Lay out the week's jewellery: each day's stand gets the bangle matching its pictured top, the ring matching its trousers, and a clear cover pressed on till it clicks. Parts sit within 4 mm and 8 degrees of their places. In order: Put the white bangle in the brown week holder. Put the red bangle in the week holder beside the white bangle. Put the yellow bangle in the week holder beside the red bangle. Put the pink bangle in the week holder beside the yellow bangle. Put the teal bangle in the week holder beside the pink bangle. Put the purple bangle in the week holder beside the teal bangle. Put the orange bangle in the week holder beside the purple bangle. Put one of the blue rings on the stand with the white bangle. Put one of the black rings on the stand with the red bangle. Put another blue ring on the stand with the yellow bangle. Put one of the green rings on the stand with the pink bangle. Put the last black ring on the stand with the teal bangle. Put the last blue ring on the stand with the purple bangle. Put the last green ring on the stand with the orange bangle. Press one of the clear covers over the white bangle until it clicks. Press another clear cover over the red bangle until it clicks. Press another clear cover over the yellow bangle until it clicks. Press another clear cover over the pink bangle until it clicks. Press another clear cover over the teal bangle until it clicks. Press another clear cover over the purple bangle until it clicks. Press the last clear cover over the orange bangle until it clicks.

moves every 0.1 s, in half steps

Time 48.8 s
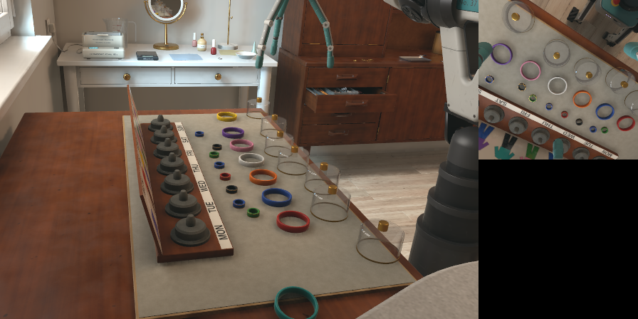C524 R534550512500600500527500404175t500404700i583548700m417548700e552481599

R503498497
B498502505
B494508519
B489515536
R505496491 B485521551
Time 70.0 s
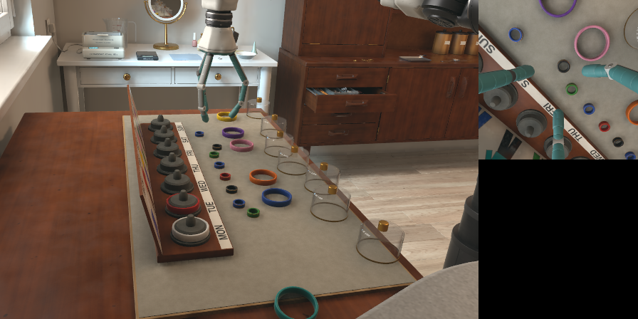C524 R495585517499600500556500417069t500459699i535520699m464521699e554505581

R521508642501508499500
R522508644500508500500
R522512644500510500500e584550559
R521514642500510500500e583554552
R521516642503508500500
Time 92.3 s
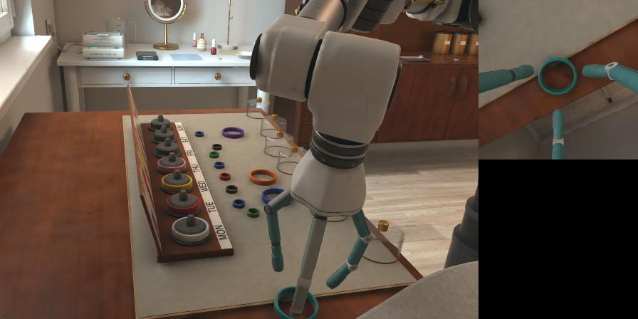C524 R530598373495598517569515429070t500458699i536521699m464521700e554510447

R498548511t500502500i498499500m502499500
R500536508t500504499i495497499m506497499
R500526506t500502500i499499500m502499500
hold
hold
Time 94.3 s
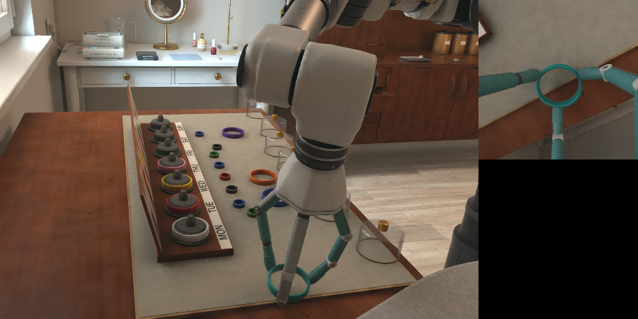C524 R525600382494598517569516429053t500468698i529517699m471516699e549508453

R445466615496500499500
R445470621494500497500
R444472622494500497500
R444472622494500497500
R444474622494500497500
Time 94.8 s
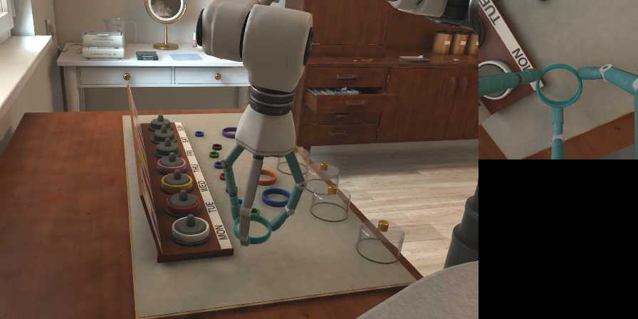C524 R513594406496599512569512429053t500468698i529517699m471516699e534499479

R442474621
R442476621494500497500
R442478621
R444480622494500497500
R444480622e494490612
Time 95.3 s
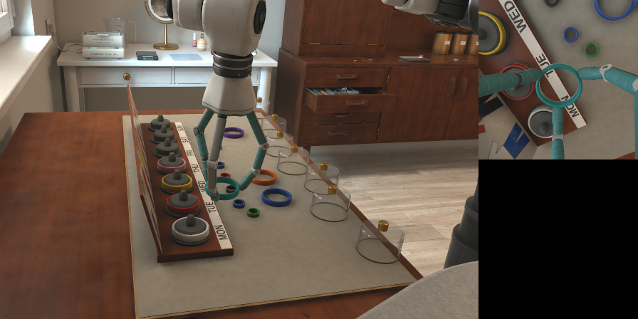C524 R500590431497600508569508428053t500468698i529517699m471516699e528496506

R441480622496500499500
R441482622497500497500
R441484622496500499500
R442486624496500499500i478489494m522489494
R444486622496500499500
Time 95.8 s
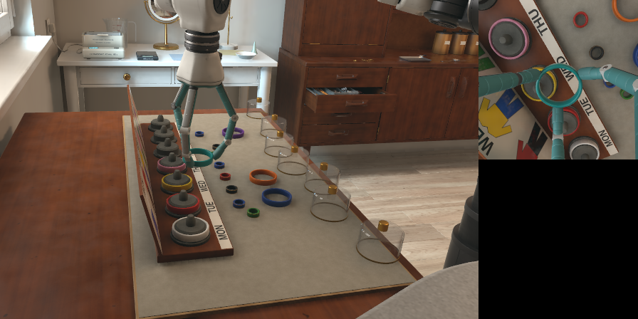C524 R488587457498600505570504428053t500468698i529517699m471516699e529495529

R444486622494500497500
R441488622
R441492622496500499500e521512574
R444496620496500499500
R449502608
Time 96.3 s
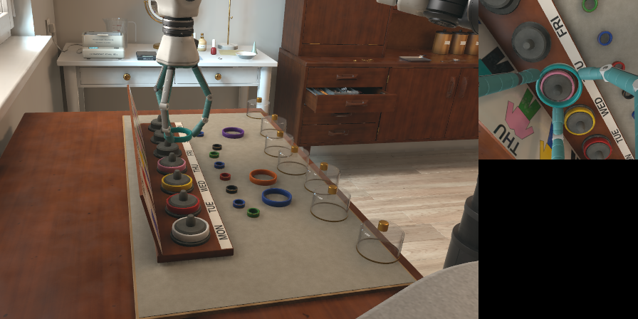C524 R475586482500600501570500428053t500468698i529517699m471516699e533497546

R457508594
R467514571
R478516548
R490512526
hold
